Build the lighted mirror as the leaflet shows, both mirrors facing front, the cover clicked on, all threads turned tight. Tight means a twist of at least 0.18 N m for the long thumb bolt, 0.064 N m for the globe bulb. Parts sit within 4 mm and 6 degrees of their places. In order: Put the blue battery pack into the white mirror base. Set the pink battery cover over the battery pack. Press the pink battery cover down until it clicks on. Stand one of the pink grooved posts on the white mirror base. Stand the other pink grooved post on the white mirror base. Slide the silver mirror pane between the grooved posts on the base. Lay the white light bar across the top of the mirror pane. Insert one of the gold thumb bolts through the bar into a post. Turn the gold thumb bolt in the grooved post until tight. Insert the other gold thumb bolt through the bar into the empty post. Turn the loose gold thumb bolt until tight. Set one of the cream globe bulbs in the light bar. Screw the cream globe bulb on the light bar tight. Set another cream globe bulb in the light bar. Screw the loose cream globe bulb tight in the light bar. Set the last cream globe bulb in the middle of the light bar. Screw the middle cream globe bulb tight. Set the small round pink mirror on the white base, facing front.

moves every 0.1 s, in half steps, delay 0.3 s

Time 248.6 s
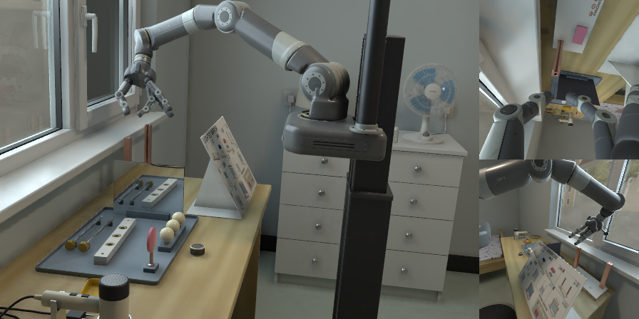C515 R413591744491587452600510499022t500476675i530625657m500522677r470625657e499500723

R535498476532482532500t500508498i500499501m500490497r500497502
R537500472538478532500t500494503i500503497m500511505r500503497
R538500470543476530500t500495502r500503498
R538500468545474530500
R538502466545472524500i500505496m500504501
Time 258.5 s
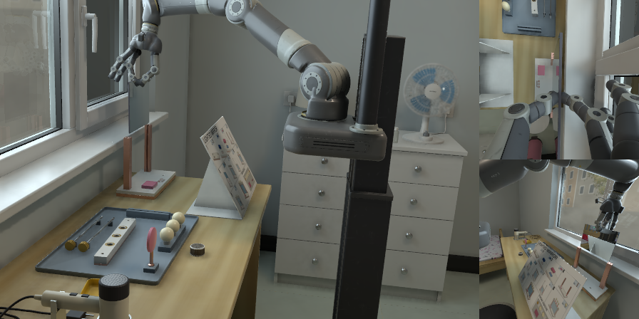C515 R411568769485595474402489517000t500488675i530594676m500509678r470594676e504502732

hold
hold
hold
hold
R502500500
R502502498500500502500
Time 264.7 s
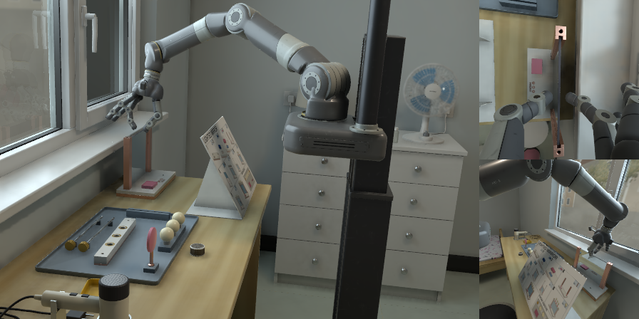C515 R413609770483595474402487517023t500475675i530618662m500522678r470618662e505511739

hold
Ri500501499
R500498490500500502500t500491501m500509500
R501494472502500504500
R504488452504500506500
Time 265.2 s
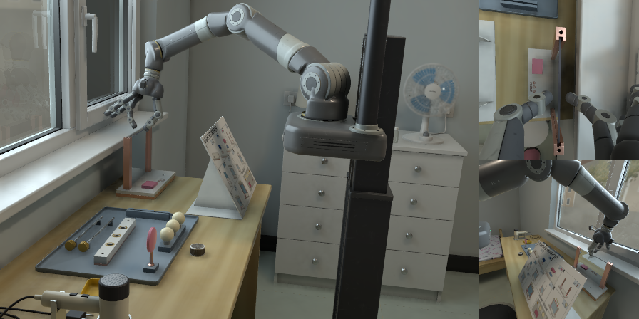C515 R413609770483595474402487517024t500475675i530624657m500522678r470624657e505511739

R505486438506502508500t500496500
R508484426507502512500
R508482412509502516500
R509482402511502519500
R509484396511502519500
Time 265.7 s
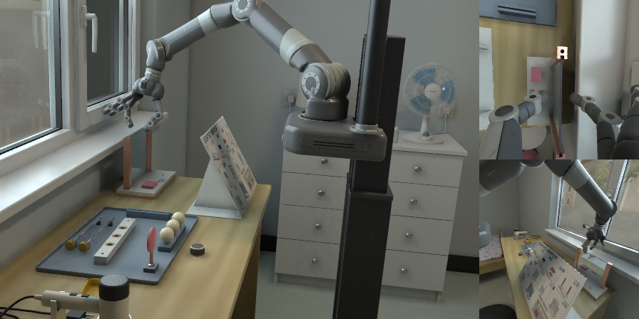C515 R414606756476594478404479517041t500467676i530624657m500531678r470625657e511496733

R509486394511502519500
R509490394513500521500
R509492394513500519500
R509494394511502515500
R507496398511502511500
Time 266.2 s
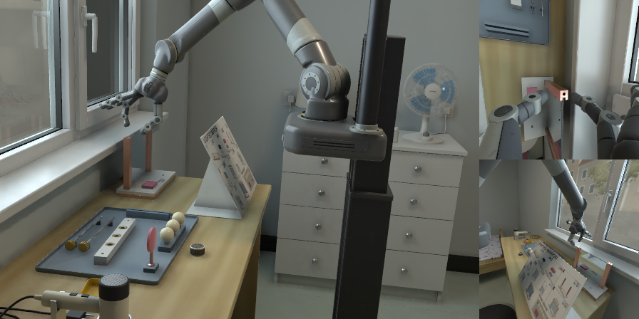C515 R416602728458590490410459516041t500466676i530624657m500531678r470625657e520477719

R507498408510500506500
R504498412508500504500e492480425
R504500418506500500500e492486427
R504500422506500496500e492488423
R506500416504500494500e492492423
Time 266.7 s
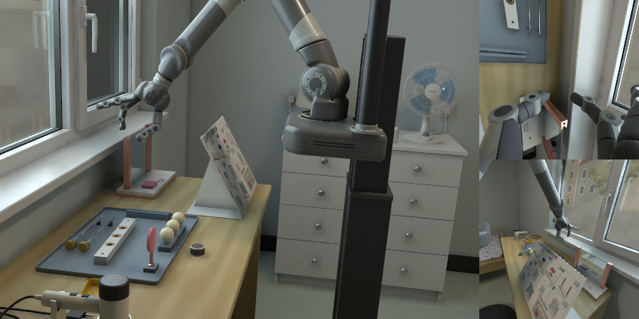C515 R417601701449586499415449512042t500466676i530624657m500531678r470625657e520469698

R505500408504500490500e492496427
R505502404505500484500e487502431
R503504400503498480500e483508441
R503506396501498478500
R503508396499498476500
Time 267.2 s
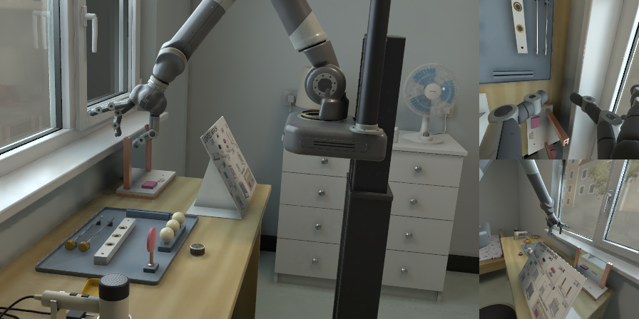C515 R419601677456590503411456510042t500466676i530624657m500531678r470625657e517467678

R503510396499498474500
R503514398499498474500
R503516400497498474500
R503516408497500478500
R502514420497500482500
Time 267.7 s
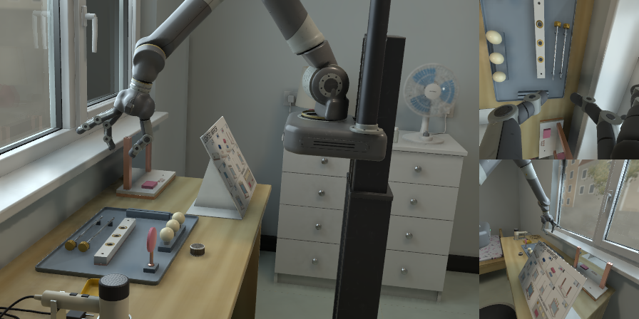C515 R420604648477597502403477508042t500466676i530624657m500531678r470625657e509473666

R503514432499498486500
R503516448498498490500
R502522468498500494500
R501520484498500496500
R500510494
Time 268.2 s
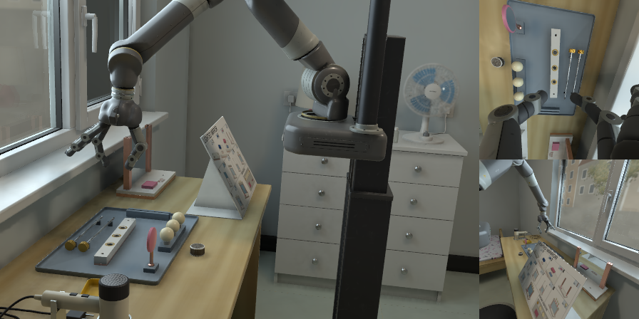C515 R421608627494600501400494508042t500466676i530624657m500531678r470625657e500482658

R500502500
hold
hold
R500502500
R500510500e498512504
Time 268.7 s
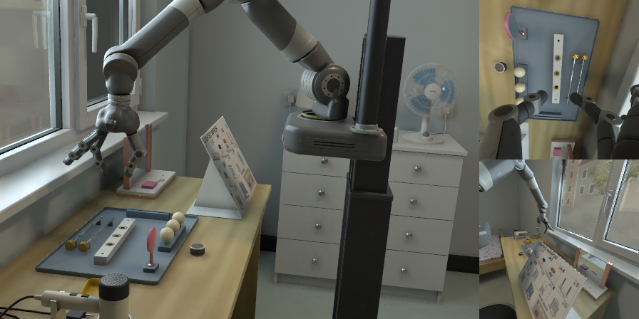C515 R421611625496600500400496508042t500466676i530624657m500531678r470625657e498484657

R500524500e498526504
R500536500e500536500
R500544500e498542498
R500550500e496546500
R500546502e498544500
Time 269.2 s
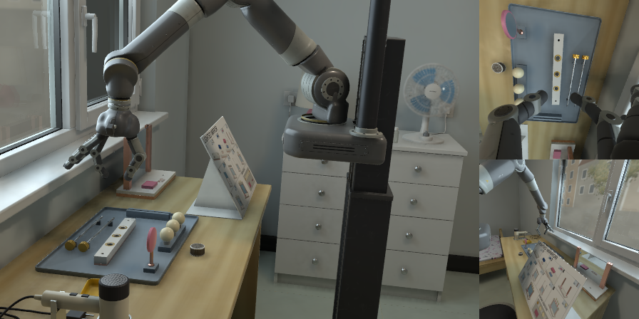C515 R421616625496600500400496508042t500466676i530624657m500531678r470625657e498489657

R500542502e500542500
R502540500e500540500
R502540500e500540500
R500538500e500540500
R500540500e500540500
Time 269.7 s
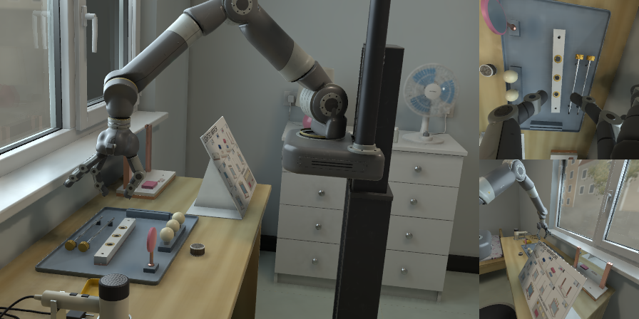C515 R422629625496600500400496508042t500466676i530624657m500531678r470625657e497501657

R500538500e500540500
R500538500e500540500
R500538500e500540500
R500536500e502538500
R500526500e504534500
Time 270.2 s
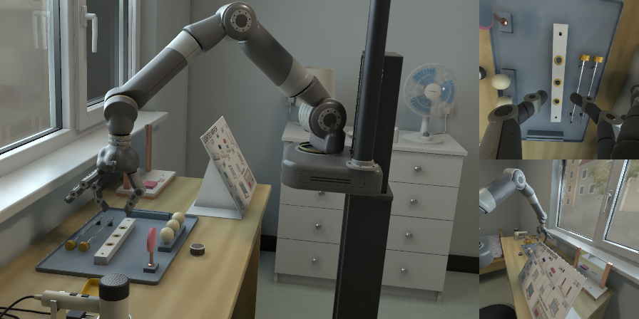C515 R421640625496600500400496508042t500466676i530624657m500531678r470625657e497512657

R500512500e504520500
hold
hold
hold
hold
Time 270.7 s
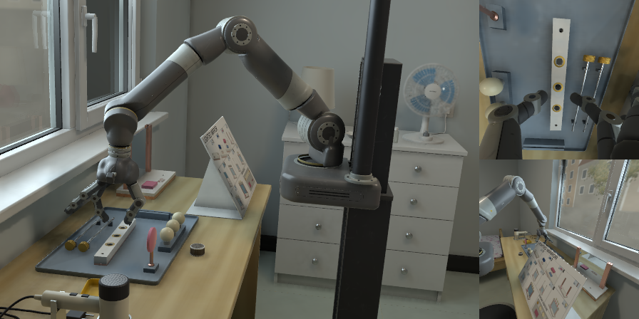C515 R421646625496600500400496508042t500466676i530624657m500531678r470625657e498519657

hold
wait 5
R500514502
R500530502
R500540500
R500540500
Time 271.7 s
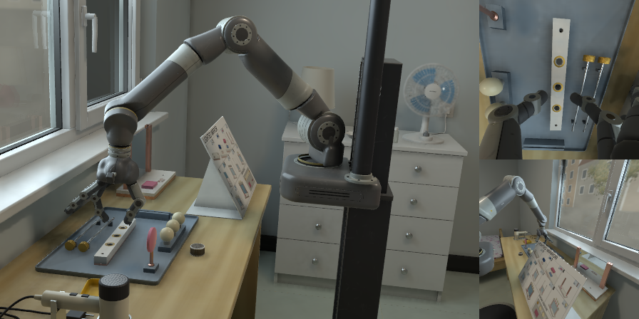C515 R421647625496600500400496508042t500466676i530624657m500531678r470625657e497520657

R500536500
R500530500
R500526500
R500518500
R500508500
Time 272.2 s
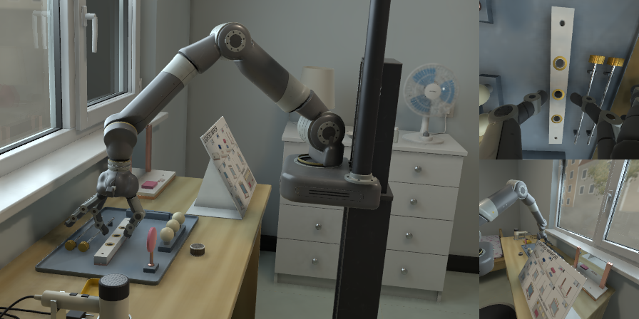C515 R421657625496600500400496508042t500466676i530624657m500531678r470625657e493525656

hold
hold
Rt500505500m500495500
R500500502
R500500502500502498500t500505500m500495500
Rt500505500m500495500
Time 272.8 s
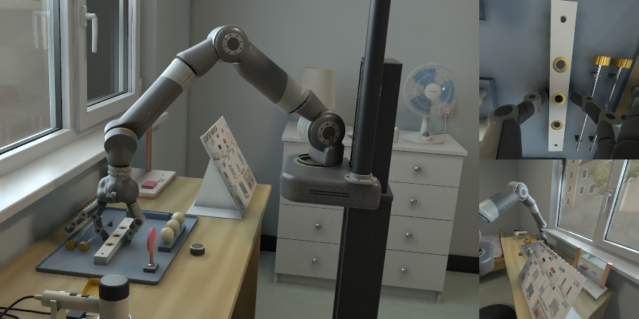C515 R421660625496600500400496508041t500466676i530624657m500531678r470625657e492526656

R500502500t500501500m500495500
Rt500501500m500499500
Rt500511496i500497503m500485494r500498502
Rt500521492i500495505m500471487r500495505
Rt500527489i500493506m500461481r500492507
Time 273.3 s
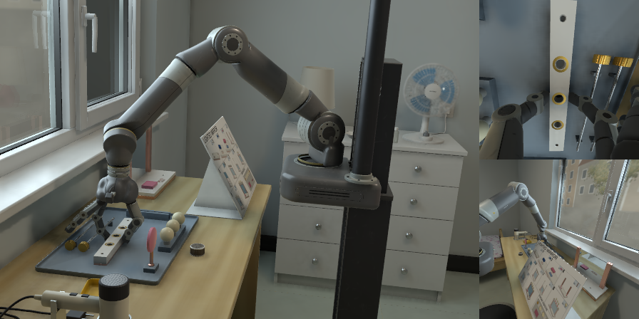C515 R421660625497600500400497509031t500471676i530624657m500525679r470625657e492526656

Ri500492506m500462482r500492507
R500496500i500492506r500492506
R500480500i500492506r500492506
R500460502i500492505r500493505
R499442512i500492505r500493504
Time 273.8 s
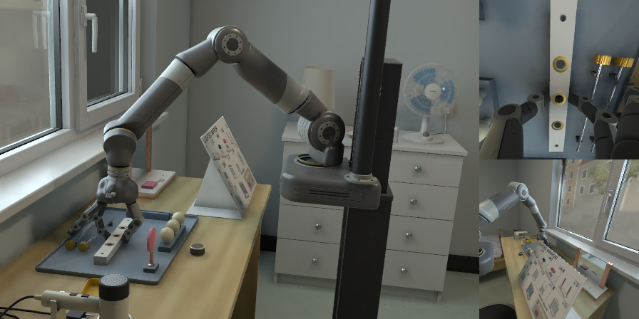C515 R421660625497600500400497509027t500473675i530615664m500524677r470615665e492526656

R499430522i500492505r500497502
R498424538i500492505r500497502
R499420552500502500500i500492504r500495503
R499416560r500497502
R499414562
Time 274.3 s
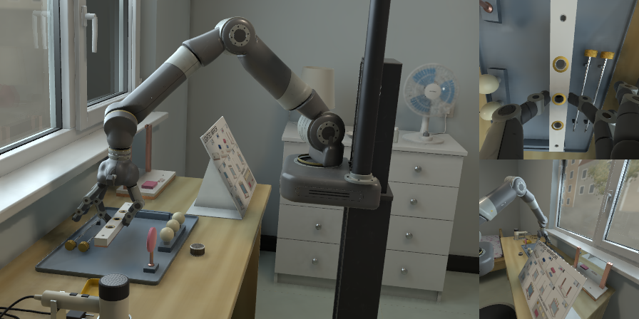C515 R421644630496600500400496508027t500473675i530603672m500524677r470607671e499518660

R499416562500502498500i500496502r500499500
R497418564r500500499
R496422572502502500500
R498428578502504500500i500499500r500496502
R500438582r500494503
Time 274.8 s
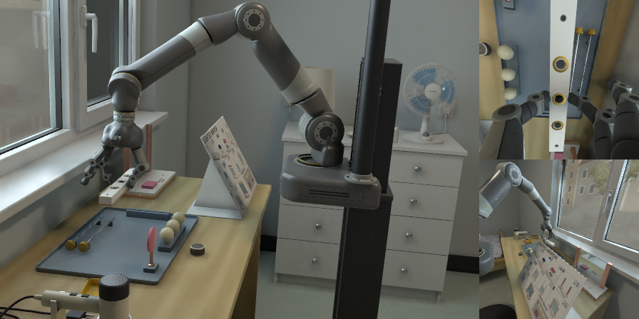C515 R421621647496600500401496510027t500473675i530595676m500524677r470603673e509508669

R498446590500502498500
R495456596r500496502
R497466600500502500500r500496501
R499478602
R497486604502502500500
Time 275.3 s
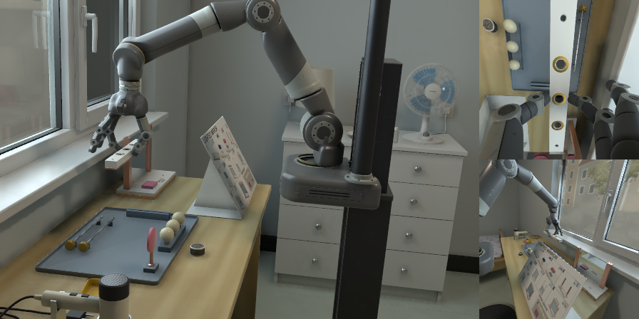C515 R420605671496600500401496512027t500473675i530594676m500524677r470598675e516503677

R497494606
R497498604500502500500
R497498604500502500500
R499500606
R499500606
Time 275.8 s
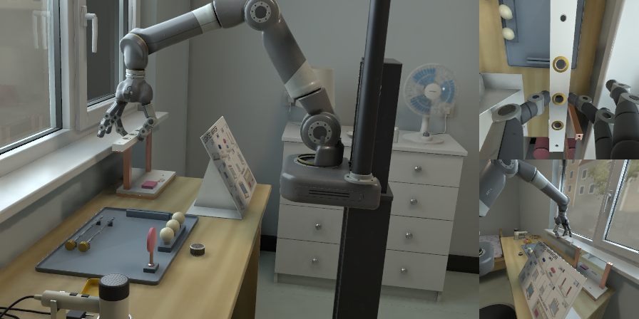C515 R420601700496600500401496514027t500473675i530594676m500524677r470594676e516503685

R497498604
R497498604
R497500606
R499500606
R499498604
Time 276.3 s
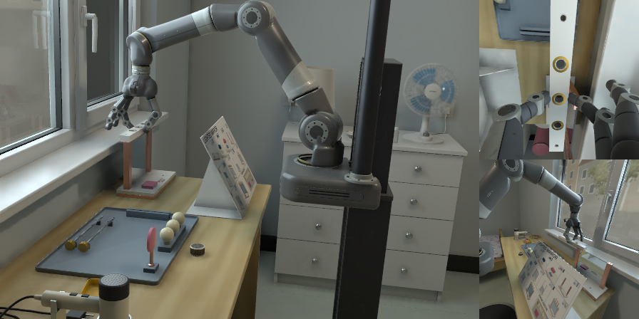C515 R419601729496600500401496514027t500473675i530594676m500524677r470594676e512508696

R499498596
R498500588
R498500576
R499502560
R500510540
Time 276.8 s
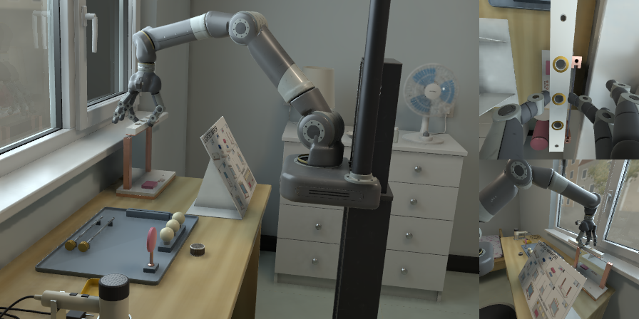C515 R419601757496600500401496514027t500473675i530594676m500524677r470594676e506517709

R499518524
R500514510
hold
hold
hold
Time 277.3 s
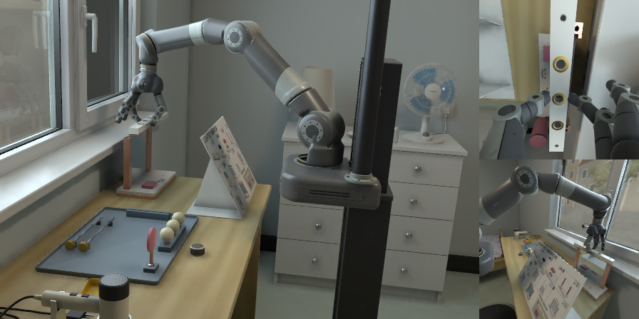C515 R418605767496600500401496514027t500473675i530594676m500524677r470594676e504523714

hold
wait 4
R498498500
R492500500
R490502502
R490502502
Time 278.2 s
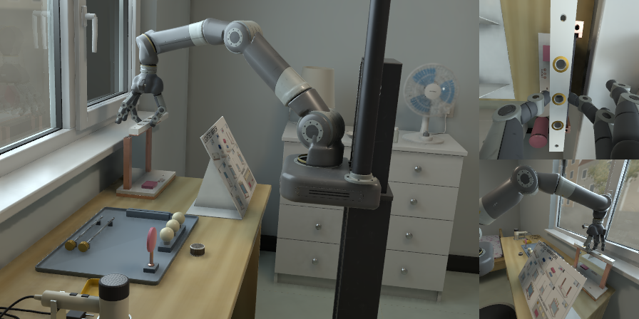C515 R418604767496600501401496514027t500473675i530594676m500524677r470594676e504523714

R490502500
R490502500
R488502501
R490502502
R490502502
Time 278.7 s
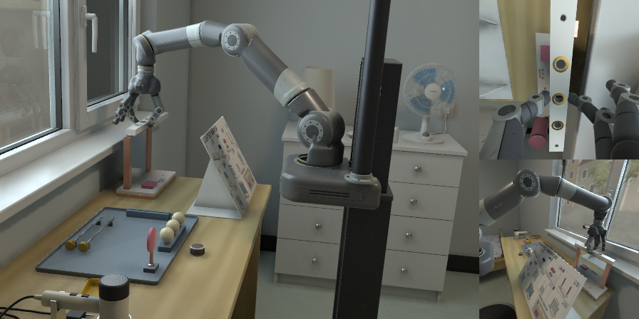C515 R415605767496600501401496514027t500473675i530594676m500524677r470594676e501525715

R490500502500502500500
R490502502
R492504502
R494506500
R498506500
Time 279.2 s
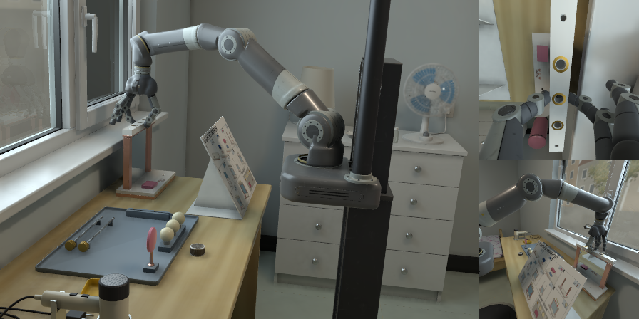C515 R412606768496600501401496515027t500473675i530594676m500524677r470594676e499529716

R500508500
R500510500
R500508500
hold
hold
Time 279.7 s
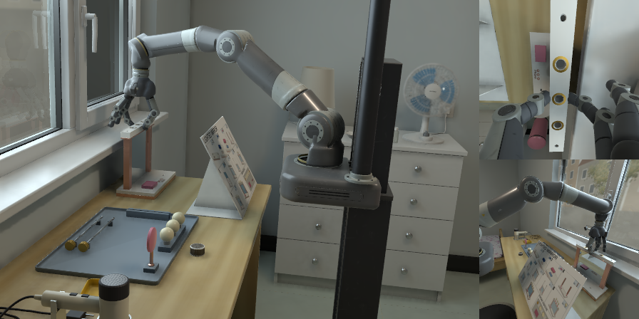C515 R411609768496600501401496515027t500473675i530594676m500524677r470594676e498530716

Rt500513496m500480493
Rt500499500m500499500
R500500500t500498500m500501500
Rt500497500m500502500
Rt500497500m500503500
R500498500t500493500i500509496m500508500r500509496
R500486500t500493500i500519490m500508500r500516492
R500472500t500495500i500520489r500521488
R500464500i500516489r500519488
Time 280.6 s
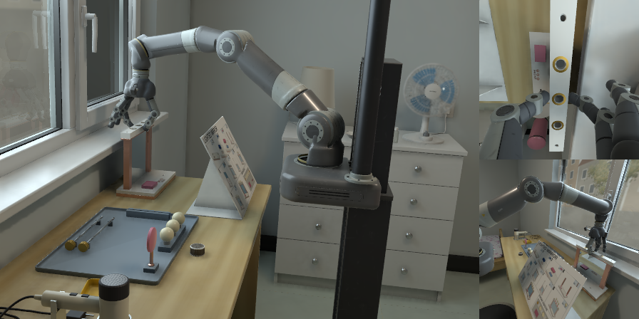C515 R411609768496600501401496515035t500469676i530595676m500527678r470595676e498530716

R500466500i500511491r500514490
R500480500i500505496r500508493
Ri500506495r500504496
Rr500503497
Ri500505496r500503497
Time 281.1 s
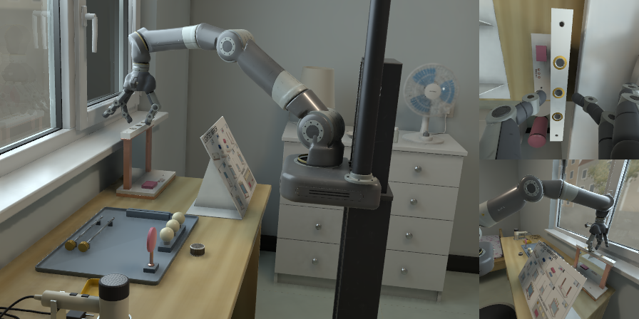C515 R411601768496600501401496515047t500464676i530616664m500535678r470621660e498530716

R500498498t500504500i500506495m500496500r500505496
R501488484504498502500t500511500m500489500
R500480468508496506500t500511500m500489500
R500480450513494511500t500511500m500488500
R501488438515492515500t500502499i500501499m500496499
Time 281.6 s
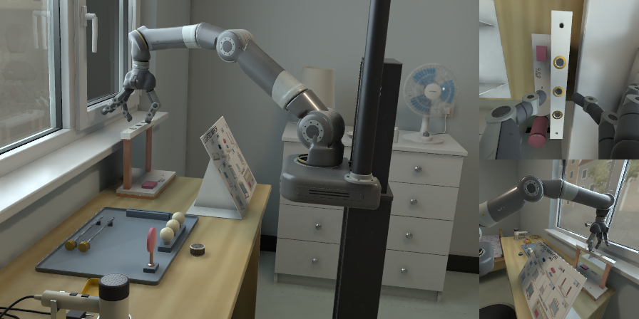C515 R411601767496600501401496515044t500465676i530623658m500533678r470621661e499528714

R504492426517492519500t500510497i500498501m500484495r500499501
R506494416519492521500t500504500i500501499m500496500r500502498
R509498406517494525500t500502501
R511504400515496527500t500501502
R517508399513498529500t500507498i500502498m500488496r500500499
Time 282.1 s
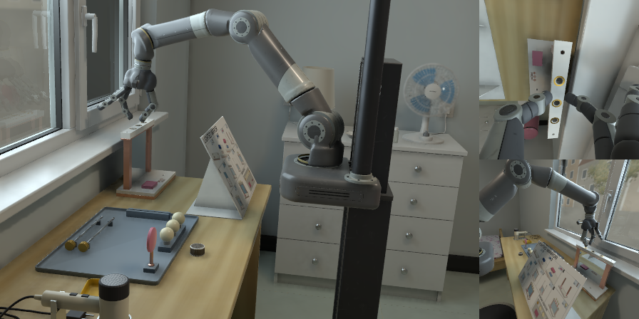C515 R411597751482597514402481507014t500478674i530621661m500516676r470622659e513508699

R519510399507500528500t500501501i500503497m500501501r500502498
R521516401501502524500i500504496r500504496
R521522401499504520500t500498501r500505496
R521526403497506516500r500505496
R523530403495504512500m500501500
